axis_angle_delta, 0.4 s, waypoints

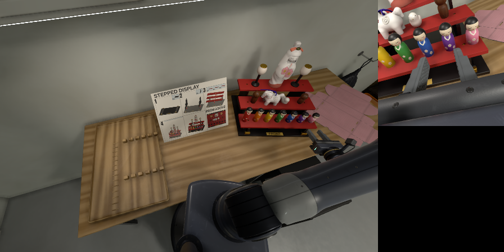R 468 -432 157, 96 7 -26, 8 -100 0, 42. Base. Head 6 57. Camera 10 159 825, 54 6 -84, 10 -99 0

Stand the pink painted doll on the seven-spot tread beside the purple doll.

position: -0.9 0.9 0.4; rotation: 0.03 0.08 1.00 0.8
base: 0.0 0.0 0.0
head: -0.6 -0.2
